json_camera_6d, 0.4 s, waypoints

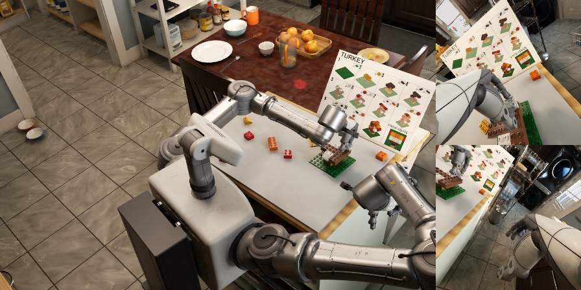R 501 218 1371, 11 73 67, 80 -47 38, 74, tips 11 6 134, 25 96 135, 7 96 135, -11 43 71. L 488 1 1688, 12 73 67, -61 59 -53, 13, tips 16 -30 122, 18 -71 124, 7 -48 68, -11 -46 61. Base. Camera 1291, -11 -73 -67
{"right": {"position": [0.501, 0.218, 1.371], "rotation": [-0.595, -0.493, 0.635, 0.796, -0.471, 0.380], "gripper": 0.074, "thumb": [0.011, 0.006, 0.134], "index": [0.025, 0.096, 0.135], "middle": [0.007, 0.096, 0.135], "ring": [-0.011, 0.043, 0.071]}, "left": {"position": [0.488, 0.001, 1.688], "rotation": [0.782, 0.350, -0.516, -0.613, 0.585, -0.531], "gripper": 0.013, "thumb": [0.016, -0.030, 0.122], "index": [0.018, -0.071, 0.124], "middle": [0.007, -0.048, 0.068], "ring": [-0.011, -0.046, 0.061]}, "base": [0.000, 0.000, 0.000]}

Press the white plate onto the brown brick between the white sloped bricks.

{"right": {"position": [0.501, 0.218, 1.371], "rotation": [-0.596, -0.491, 0.635, 0.795, -0.472, 0.380], "gripper": 0.075, "thumb": [0.012, 0.005, 0.134], "index": [0.026, 0.096, 0.135], "middle": [0.007, 0.096, 0.135], "ring": [-0.011, 0.044, 0.071]}, "left": {"position": [0.440, 0.005, 1.708], "rotation": [0.659, 0.454, -0.600, -0.745, 0.506, -0.435], "gripper": 0.000, "thumb": [0.017, -0.037, 0.120], "index": [0.019, -0.064, 0.121], "middle": [0.007, -0.048, 0.068], "ring": [-0.011, -0.045, 0.061]}, "base": [0.000, 0.000, 0.000]}
